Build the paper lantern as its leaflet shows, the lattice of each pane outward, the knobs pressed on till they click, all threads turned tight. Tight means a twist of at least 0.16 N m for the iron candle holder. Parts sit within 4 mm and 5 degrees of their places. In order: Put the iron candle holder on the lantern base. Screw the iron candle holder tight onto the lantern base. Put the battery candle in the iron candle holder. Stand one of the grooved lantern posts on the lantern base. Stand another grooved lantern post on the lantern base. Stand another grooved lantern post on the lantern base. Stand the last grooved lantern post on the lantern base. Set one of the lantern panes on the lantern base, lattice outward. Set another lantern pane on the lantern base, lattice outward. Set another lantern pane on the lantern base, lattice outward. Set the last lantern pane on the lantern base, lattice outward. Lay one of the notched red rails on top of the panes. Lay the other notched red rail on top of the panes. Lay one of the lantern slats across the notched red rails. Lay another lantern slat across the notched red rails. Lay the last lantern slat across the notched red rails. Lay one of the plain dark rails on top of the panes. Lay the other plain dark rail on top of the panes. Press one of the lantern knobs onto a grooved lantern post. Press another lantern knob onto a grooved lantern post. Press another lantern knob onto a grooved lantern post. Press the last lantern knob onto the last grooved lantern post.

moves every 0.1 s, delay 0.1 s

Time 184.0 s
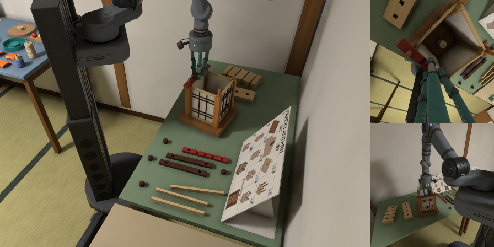C543 R513690537500600500585500447035e492560542

R500500500
hold
hold
hold
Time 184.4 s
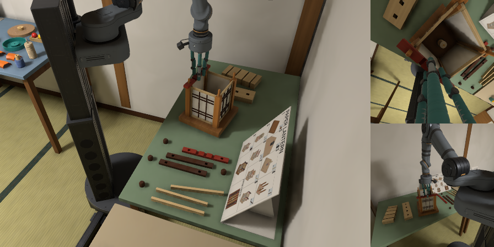C543 R513689537500600500585500447035e492560542

hold
hold
R500500500500500500510
hold
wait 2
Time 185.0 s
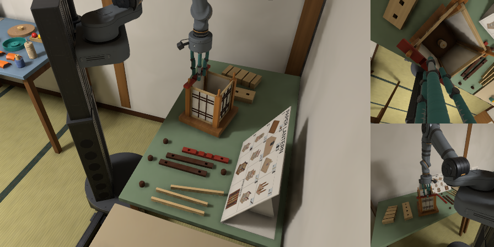C543 R513689537500600500585500447045e492560542

hold
hold
R500488500
R500476496500503500500
R501470479500516500500
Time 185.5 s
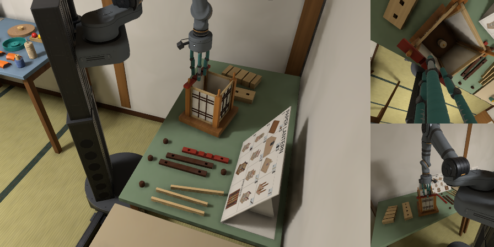C543 R514686536500600500585500447045e489557542

R503473460500530500500
R504485444500541501500
R503500436500547501500
R501513436500549500500
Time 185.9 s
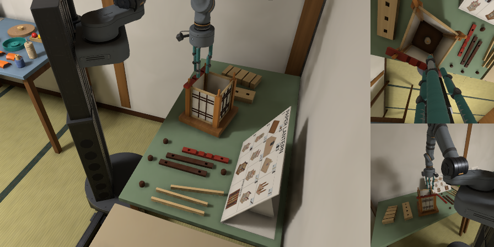C543 R515677518500600500551500414045e486554529

R499522438500549500500
R499529441500549500500
R501536444499549500500
R505543450499549500500
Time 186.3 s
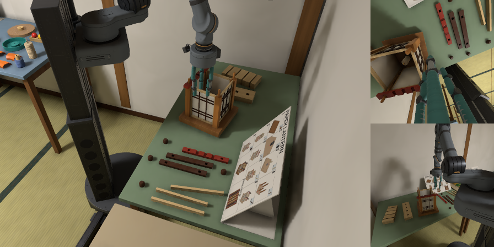C543 R514688492499600501480501402045e492565508

R508548455499549499500
R510552461499548499500
R512555466498546499500
R512557471498542499500e510559479
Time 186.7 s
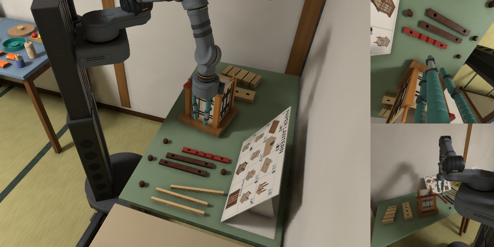C543 R517709474499600502420500440045e499586492

R511556476499535499500
R507547486499521499500
R504535494498509499500
R502518499
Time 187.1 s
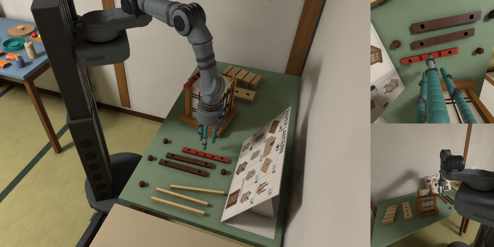C543 R521731465499600502402499480045e501607486

R501505501
hold
hold
R500510500
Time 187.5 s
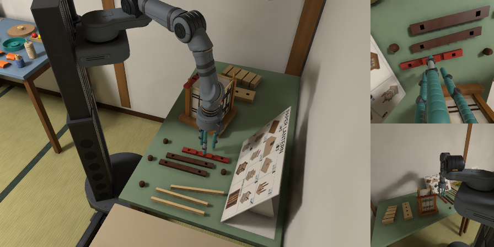C543 R521733465500600500402500480045e501608486

R499519500500500499500
R499522500
R500518499
R500513500
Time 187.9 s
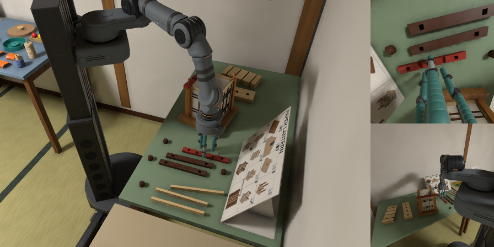C543 R521741465500600500402500480045e502615485

R500508501
hold
hold
hold
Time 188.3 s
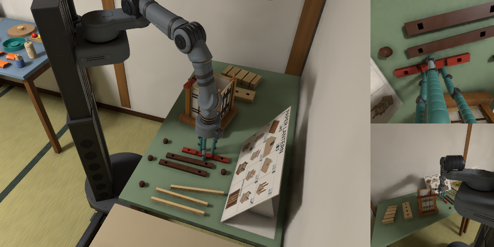C543 R521744465500600500402500480045e502617485

R500500499500500500460
R500500499500500500460
R500500500500500500460
R500500500500500500460
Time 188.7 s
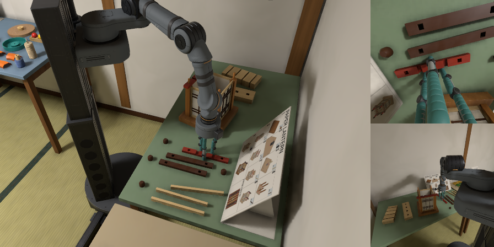C543 R521744465500600500402500480037e502617485

hold
R500500500
hold
hold
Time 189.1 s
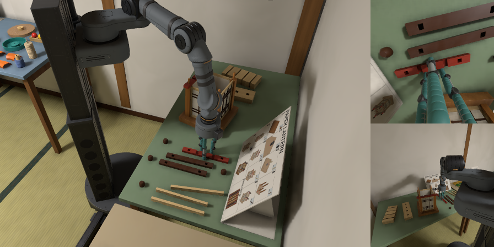C543 R521744465500600500402500480035e502617485

hold
hold
R500488500
R500475501500499500500
R501463502500498500500
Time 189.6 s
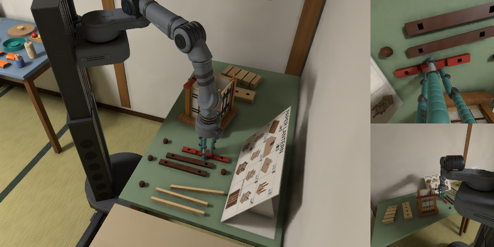C543 R521740465501600500402501480035e501612485

R502455504500497500500
R505447506500494501500
R507444510501490501500
R512444515501484501500
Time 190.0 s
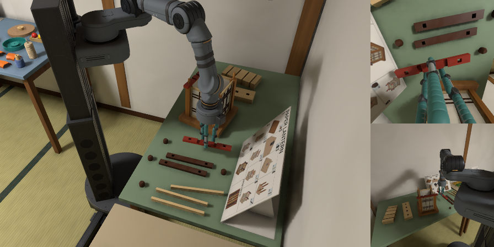C543 R522720467502600499404501473035e500592490

R516446520501479501500
R521449526500475502500
R523453530500472501500
R524454533500469501500
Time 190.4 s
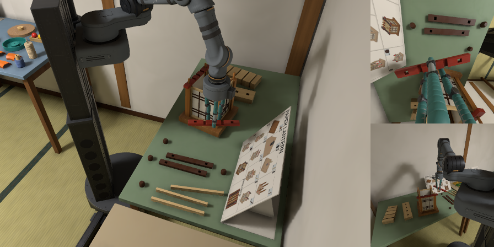C543 R530697476501600499417500444035e500575502

R522455535501469501500
R518456538501471501500
R515459542501471501500
R511467548500471501500
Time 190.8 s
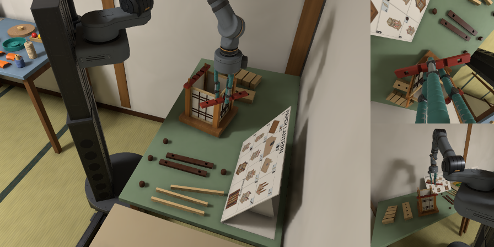C543 R539678491501600500449500414035e499563515

R508478554500471500500
R506495554501472500500
R504509549501476501500
R503520530501485501500
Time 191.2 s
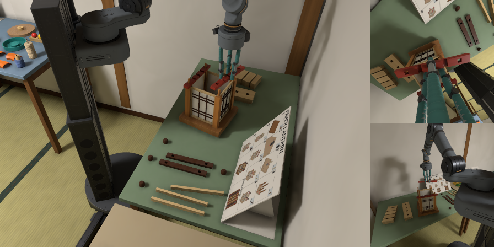C543 R542672513500600500489500401035e499560529

R501523512
R500515501
R500505498500500499500
hold
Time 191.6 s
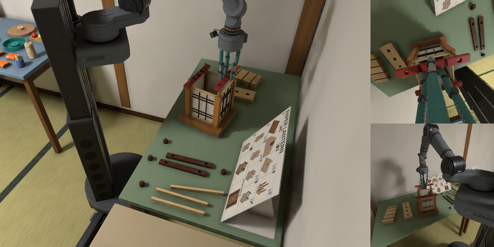C543 R542679519500600500497500400035e502563530

hold
hold
R501502500
R501504500500501500500
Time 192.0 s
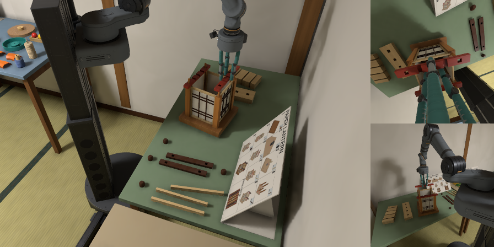C543 R542679519500600500498500400035e502563530

R500505500
R500505500e500506502
R500506500
R499506500
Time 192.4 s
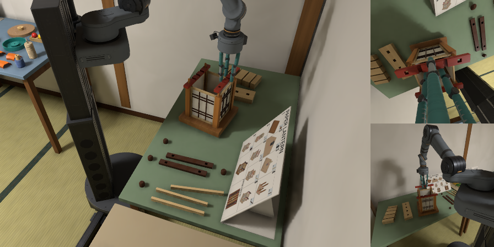C543 R542681519500600500497500400035e502566530

R500505500
R500506500
R500506500
R500505500
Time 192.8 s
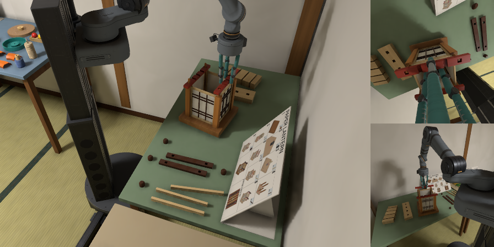C543 R542684519500600500497500400035e503567530

R500505500
R500505500
R500506500
R500506500
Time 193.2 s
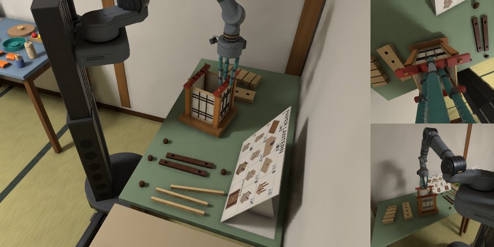C543 R542686519500600500497500400035e504569530

R500506500
R500505500
R500505500
R500505500
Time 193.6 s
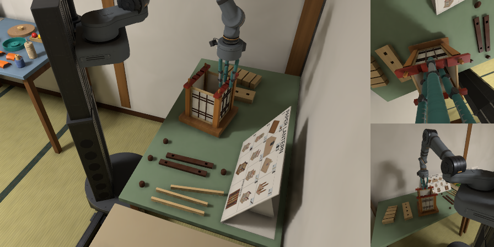C543 R542689519500600500497500400035e505570530

hold
hold
R500500500
hold
R500500500500500500511
